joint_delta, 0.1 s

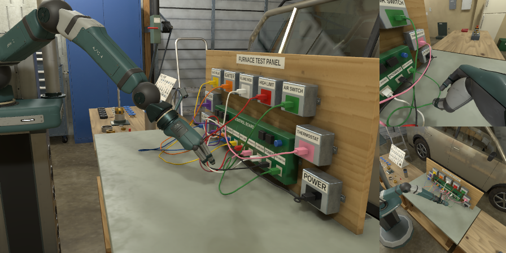R joints -50 53 79 1 62, 517 594 96, -16 63 -76, 99 7 -14, 13, tips 15 27 124, 15 66 125, 7 43 74. Torso joints 658. Base. Camera 1308 281 395, -92 30 -24, 31 95 0

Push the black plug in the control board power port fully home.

R495569362612502500t500501500i500500500m500500499 B500500500
